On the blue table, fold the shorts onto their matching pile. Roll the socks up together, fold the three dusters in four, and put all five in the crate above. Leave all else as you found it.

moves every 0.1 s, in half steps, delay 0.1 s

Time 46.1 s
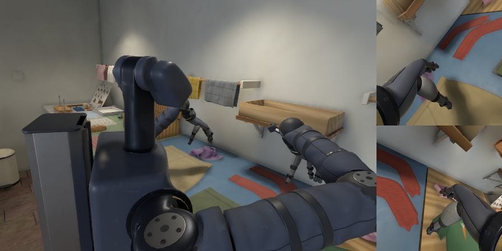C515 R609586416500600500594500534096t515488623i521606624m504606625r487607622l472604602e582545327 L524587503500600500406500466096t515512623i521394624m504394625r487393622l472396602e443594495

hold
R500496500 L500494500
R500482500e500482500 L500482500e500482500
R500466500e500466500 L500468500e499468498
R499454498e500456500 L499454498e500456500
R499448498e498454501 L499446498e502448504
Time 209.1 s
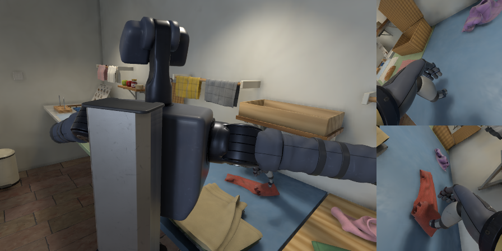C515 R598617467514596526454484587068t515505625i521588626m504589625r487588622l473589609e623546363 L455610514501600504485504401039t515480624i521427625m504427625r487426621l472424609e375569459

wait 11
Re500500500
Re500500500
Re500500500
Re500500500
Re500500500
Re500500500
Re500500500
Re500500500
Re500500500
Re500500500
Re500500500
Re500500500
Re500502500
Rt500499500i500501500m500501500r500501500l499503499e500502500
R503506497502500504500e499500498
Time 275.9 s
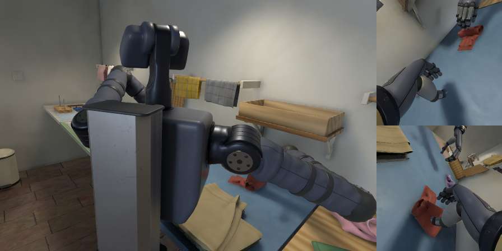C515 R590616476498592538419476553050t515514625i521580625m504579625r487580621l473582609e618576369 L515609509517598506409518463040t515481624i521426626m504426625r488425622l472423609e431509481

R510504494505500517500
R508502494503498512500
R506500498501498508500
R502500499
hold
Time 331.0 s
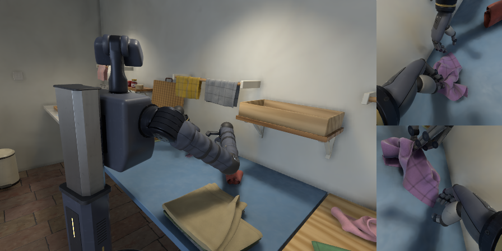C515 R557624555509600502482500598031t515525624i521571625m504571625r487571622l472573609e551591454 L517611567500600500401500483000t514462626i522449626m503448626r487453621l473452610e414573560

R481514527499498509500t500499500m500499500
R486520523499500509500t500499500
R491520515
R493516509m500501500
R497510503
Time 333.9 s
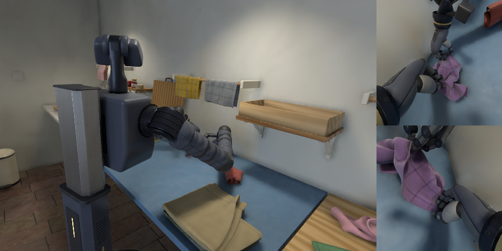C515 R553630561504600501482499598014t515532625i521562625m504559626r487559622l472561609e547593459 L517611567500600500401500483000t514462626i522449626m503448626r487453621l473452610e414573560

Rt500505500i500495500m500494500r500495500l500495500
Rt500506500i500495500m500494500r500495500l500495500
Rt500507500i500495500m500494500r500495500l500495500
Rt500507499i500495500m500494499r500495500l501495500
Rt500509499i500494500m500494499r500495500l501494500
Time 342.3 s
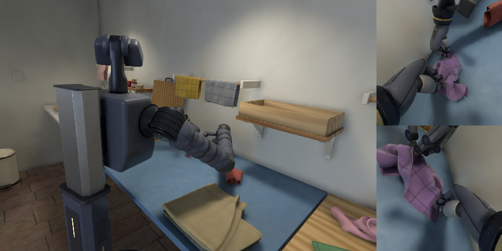C515 R552626559505600503484498599000t513550622i521550625m502547625r487547622l473549609e548593456 L517611567500600500401500483000t514462626i522449626m503448626r487453621l473452610e414573560

R497490497t502493502i499500500m502503500r500504500l500504500
Rt501492501i501501500m501503500
Ri501500500r500503500
Rt500497499i501497499
Rt500499500
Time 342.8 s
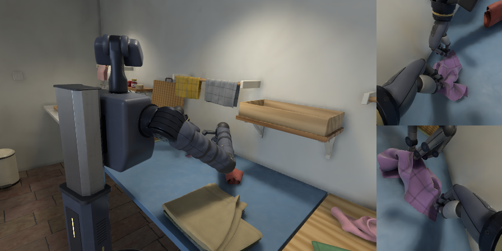C515 R552624558507600503486498599000t514546622i523553626m504549625r487551622l473553609e548593456 L517611567500600500401500483000t514462626i522449626m503448626r487453621l473452610e414573560

hold
R500500500t500499500i500498500m499502501
R501502502501500502500t500493501i500503501m499507502r500505500l499505501
R503504501t500481502i500513502m498515502r500511500l499513501
R503508501502498504500t500475502i500519501m499518502r500522501l499518500
R503510501500498504500t500480501i500518500m500516501r500516500l501515499
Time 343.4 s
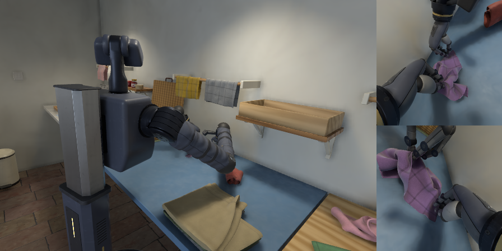C515 R552625559505600504485497599016t514531624i523563628m502562627r487562622l472564610e548593456 L517611567500600500401500483000t514462626i522449626m503448626r487453621l473452610e414573560

R503510501500498504500i499512499m501511499r500511500l500509499
R501508502500500504500i499504499l501505499
R503510501500500506500t501499500m501502499
R503508501i499499499
R503506501502498504500
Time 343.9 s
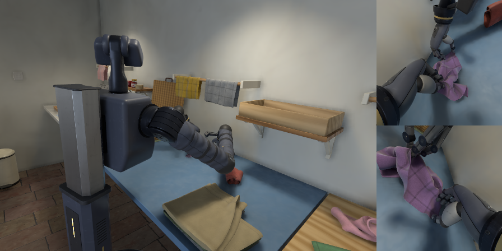C515 R553628559500600504485496599037t515521624i522573626m503572626r487572622l473574609e548594457 L517611567500600500401500483000t514462626i522449626m503448626r487453621l473452610e414573560

R501504502t500501501i499499499m501500500
R500502500
hold
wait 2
R500502500498500501500
R500504500
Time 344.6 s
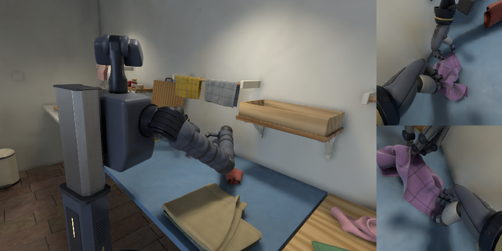C515 R553629559499600504484495599035t515521625i521571625m504572626r487572622l473574609e547594457 L517611567500600500401500483000t514462626i522449626m503448626r487453621l473452610e414573560

R500506500
R500508500
R500506500
R500504500
R500504500
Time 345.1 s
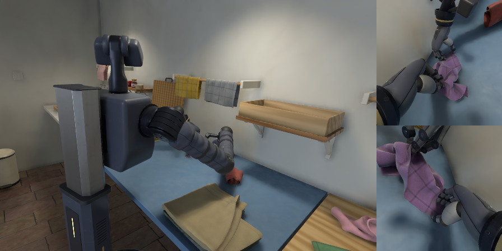C515 R553630560499600504484496599035t515521625i521571625m504572626r487572622l473574609e547594457 L517611567500600500401500483000t514462626i522449626m503448626r487453621l473452610e414573560

R500506500
hold
Rt501501499i500501500
R500508500
hold
Rm500500499
hold
Rt500501501
Rt500502500i500499500m500499500r500494500l500494500
Rt501506500i500496500m500498500
Rt501509498i500495499m500497499
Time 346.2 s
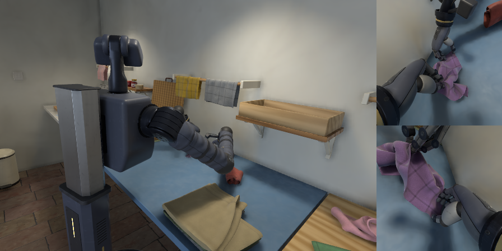C515 R553630559499600504484496599034t515522624i521571625m504571625r487568622l473570609e547594457 L517611567500600500401500483000t514462626i522449626m503448626r487453621l473452610e414573560

Rt501516496i500491498m500495499
Rt502525492i499487496m500492498r500498500l500498500
R500506500t503526490i499486496m500491498r500498500
Rt502519493i499488497m500492499r500496500l500496500
R500504500i500491498m500494499r500496500l500496500
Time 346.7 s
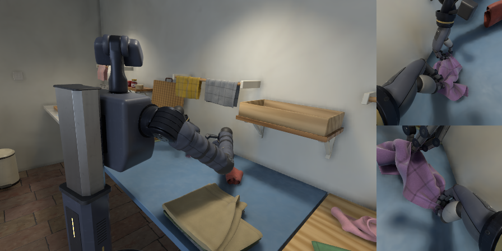C515 R553631560499600504484496599000t517546618i520559623m504561623r487564622l472567609e547594457 L517611567500600500401500483000t514462626i522449626m503448626r487453621l473452610e414573560

Rt502513495i500489497m500494499r500495500l500495500
R500506500t502514494i500487496m500494499r500495500l500495500
Rt502515493m500494499
R500508500t502516492i500486495m500493498r500497499l500497500
Ri499485495r500497500l500497500
Rt502517492m501493498
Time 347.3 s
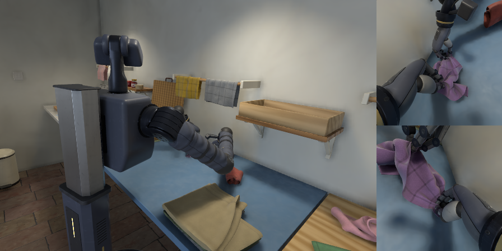C515 R553631560499600504484495599000t517545619i521559624m504558624r487557622l472558609e547594457 L517611567500600500401500483000t514462626i522449626m503448626r487453621l473452610e414573560

hold
Rt502518491i500484494r500498500l500499500
Rt502519491m500493497l500499500
hold
R499510498l500499500
Rm500492497r500499500l500499500
Ri498483493
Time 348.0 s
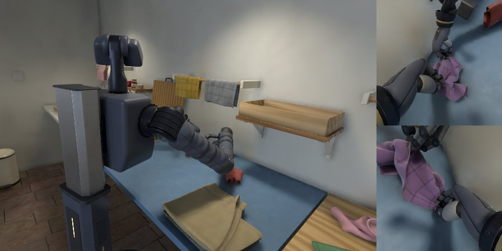C515 R553631560499600505484495599000t517545620i521559625m503557624r487554622l472556609e547594457 L517611567500600500401500483000t514462626i522449626m503448626r487453621l473452610e414573560

Rt501519490m501492497
R497506497499502498500l500499500 L498498501500498500500
R492498497499504498500 L494494502500496500500
R486484493500506496500i501482493 L491488504500494500500
R479466487501510493500t502520490 L484480504502490499500
R474452479501514493500 L475472502502486499500
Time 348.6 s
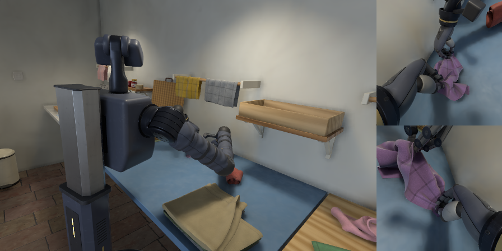C515 R550627558502600505489495599000t518545620i522559625m504557625r487554622l472555609e547595454 L515609568500600500402500478000t514462626i522449626m503448626r487453621l473452610e412572560

R470446469502518495500i498482493m500491496r500499500 L470466500503484497500
R467444464506520498500t501520490 L470464500501484493500
R469444461506520500500l500499500 L470462500501484493500
R471444462504520500500t502521490i498481493 L469460498503484492500
R473444461504520500500 L469458498503484492500
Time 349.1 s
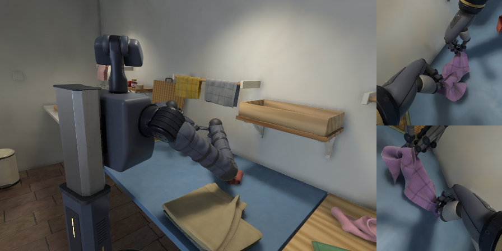C515 R542612548506599509507490599000t517545620i521559626m504557625r487553622l472554609e549597447 L507598567506600503407507464000t514462626i522449626m503448626r487453621l473452610e403570563

R475442461504520498500t502521489r500499500 L471460497502484495500
R477440462502520499500t502522489i499480492m501490496l501499500 L472460496502486495500
R480438467502518499500 L472460496505488496500
R483436470502518499500i500479492r500499500 L475458497506488498500
R487436473502518499500l500499500 L477458497506488498500
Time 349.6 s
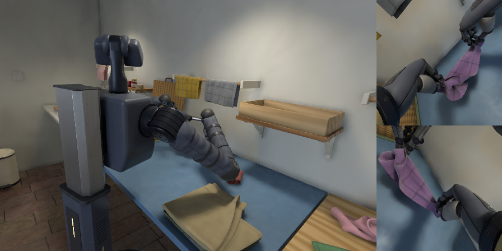C515 R536595539509599511526487596000t516545621i519560626m504557625r487552622l473553609e551595447 L499587567510599508413513452000t514461625i522449626m503449626r487453621l473452610e397567564

R489436474502516499500t503523488i501479491 L479462496506490498500
R493442477502516499500i499479491m500489495r500499500 L481468497504492500500
R495450483502514499500 L484472498504492500500
R497462488502510499500 L487478499504494498500e495480504
R499474492500506500500 L492486501502496499500e493488503
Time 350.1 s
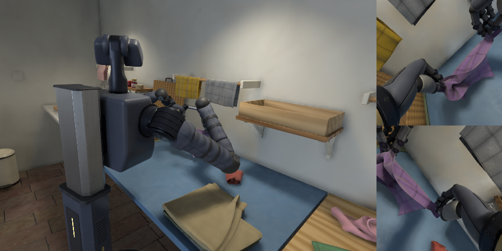C515 R534581533511599513538484591000t517546621i521559626m504556625r487550622l472553609e552590454 L495578566511598513418517446000t513461625i522449626m503449626r487453621l473452610e395563565

R500484494500504500500i499479491l500499500 L496492500
L497498499
hold
hold
R500500500
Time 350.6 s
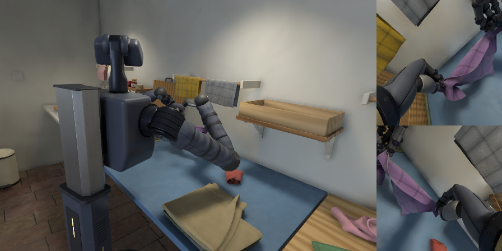C515 R534579532511599513540484590000t517546621i517559626m504555625r487550622l472552609e552589455 L494577566511598513418517445000t513460625i522449626m503449626r487453621l473452610e395563565

hold
hold
R502496499 L500496500
R502484499e502482499 L500484500e500482500
R500468500e502466499 L500468500e500466500
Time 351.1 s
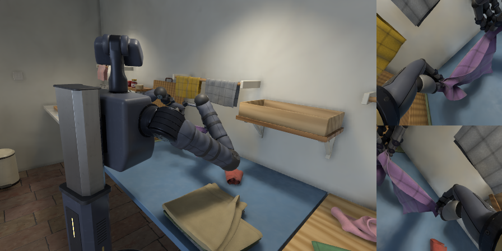C515 R534577533511599513540484590000t517546621i517559626m504555625r487550622l472552609e552587455 L494576566511598513418517445000t513460625i522449626m503449626r487453621l473452610e395561566

R500454500e501456502 L498454501e500456500
R499448498e502452506 L498448501e503454501
R502454499e502456504 L500454500e503456501
R502462499e500462500 L501462502e500462500
R502466499e499464498 L501464502e500464500
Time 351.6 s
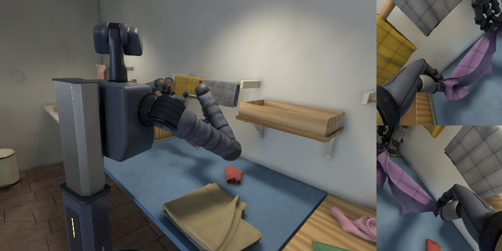C515 R534564533511599513540484590000t517546621i517559626m504555625r487550622l472552609e552575456 L494563566511598513418517445000t513460625i522449626m503449626r487453621l473452610e396549566

R502474499e499468492 L500472500e497468499
R502488499e499482492 Le497482499
hold
R500502500
L499500503
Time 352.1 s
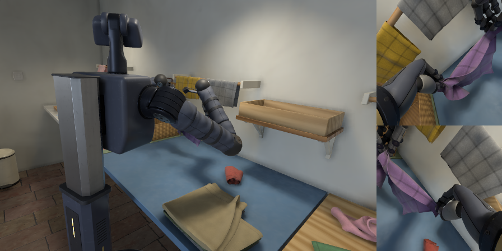C515 R534561532511599513540484590000t517546621i517559626m504555625r487550622l472552609e552571455 L494560566511598513418517445000t513460625i522449626m503449626r487453621l473452610e395545566

hold
hold
hold
hold
hold
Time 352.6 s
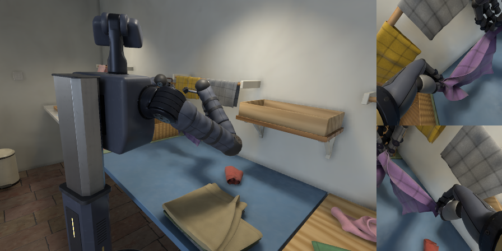C515 R534561532511599513540484590000t517546621i517559626m504555625r487550622l472552609e552571455 L494560566511598513418517445000t513460625i522449626m503449626r487453621l473452610e395545566

hold
hold
hold
hold
hold
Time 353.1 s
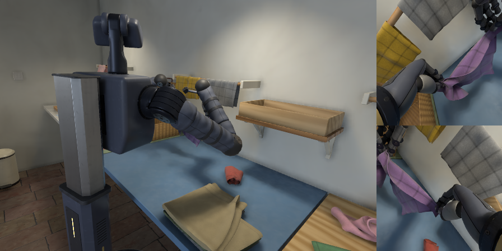C515 R534561532511599513540484590000t517546621i517559626m504555625r487550622l472552609e552571455 L494560566511598513418517445000t513460625i522449626m503449626r487453621l473452610e395545566

hold
hold
hold
hold
hold
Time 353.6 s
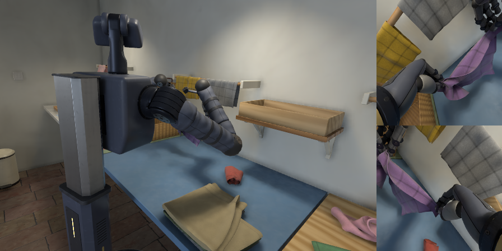C515 R534561532511599513540484590000t517546621i517559626m504555625r487550622l472552609e552571455 L494560566511598513418517445000t513460625i522449626m503449626r487453621l473452610e395545566

hold
hold
hold
hold
hold
hold
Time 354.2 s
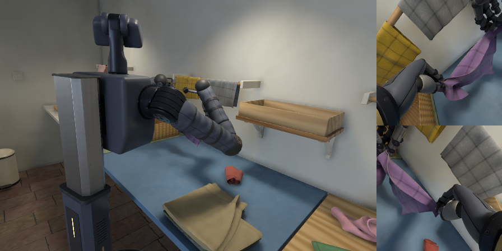C515 R534561532511599513540484590000t517546621i517559626m504555625r487550622l472552609e552571455 L494560566511598513418517445000t513460625i522449626m503449626r487453621l473452610e395545566

hold
hold
hold
R505504502 L502504504502500499500
R509506507501500497500 L506510508504500498500
R512510512505500496500 L510516513506500498500
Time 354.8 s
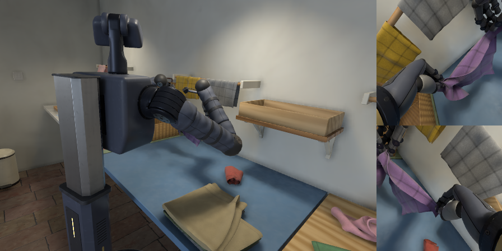C515 R534561533511599513540484590000t517546621i517559626m504555625r487550622l472552609e552571455 L494560566512598514418517445000t513460625i522449626m503449626r487453621l473452610e395545566

R515516515505500496500 L513520516507500495500
R519520520507500495500 L514524518506500493500
R523524523508500494500 L516528523508500494500
R526528526508500492500 L521532528510500494500
R529534529508500492500 L523538529511500491500
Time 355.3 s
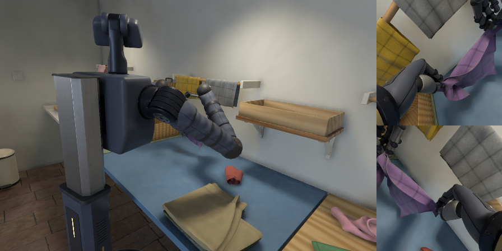C515 R539566539516597519539476589000t517546621i517559626m504555625r487550622l472552609e552574451 L499566572517596520419525446000t513460625i522449626m503449626r487453621l473452610e395550564

R531538533510500492500 L525544533511500491500
R532542534510500492500 L525546535511500491500
R528548530510498492500 L525550533510500492500
R523552523508500494500 L522556527510500492500
R513556510 L514560518512500493500e492534486
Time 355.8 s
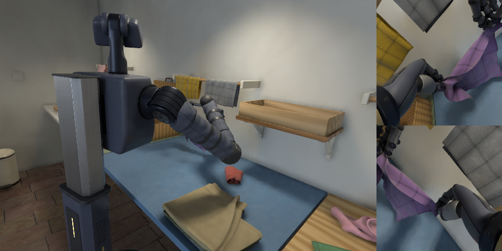C515 R547577547522594526536467587000t517546621i517559626m504555625r487550622l472552609e550579446 L506578581524593529422536449000t513460625i522449626m503449626r487453621l473452610e396559561

R501560497500500500500 L503564507512500493500e487536484
R489560485496500502500 L491562495510500492500
R482556477495500504500 L482560484508500492500
R477552471495500504500 L477556475507500495500
R475552467493500505500 L473554472506500498500
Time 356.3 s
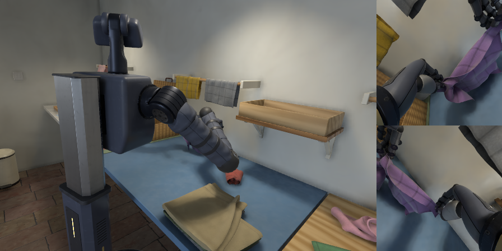C515 R545592545520595525538469587000t517546621i517559626m504555625r487550622l472552609e546585439 L506594580531588536425546452000t513460625i522449626m503449626r487453621l473452610e391570556

R475550465493500505500 L470550469506500498500
R475548465493500505500 L469548467505500496500
R472546464493500505500 L467548464505500496500e466530475
R471546462493500505500e494510466 L465546463506500498500
R471546462493500505500 L465544463506500498500
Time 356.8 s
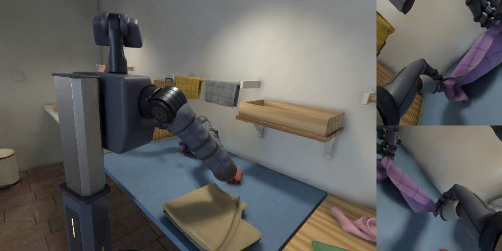C515 R537605536516597519539476589000t517546621i517559626m504555625r487550622l472552609e543589430 L498607571534585540427550455000t513460625i522449626m503449626r487453621l473452610e382579549

R471546462495500504500 L465542463
R470546460494500502500 L462542462504500498500
R470546460494500502500 L463540459504500498500
R469544461495500504500 L463538459504500498500
R468540459495500504500 L461534460e465514473
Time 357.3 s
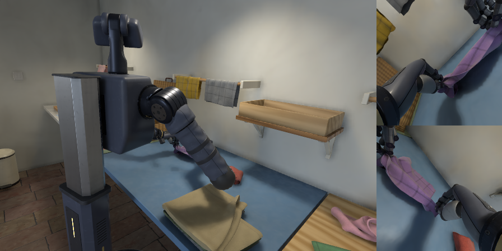C515 R529617525512598515540481590000t517546621i517559626m504555625r487550622l472552609e539593421 L489618560536583543428554457000t513460625i522449626m503449626r487453621l473452610e372586540

R469536457494500502500 L461530460502500499500e466508475
R470530459494498502500 L463524459e468508475
R470524460 L464518461502500499500e470508476
R472518464497500503500 L468514466e472506479
R475514467 L472510470502500499500e478504483
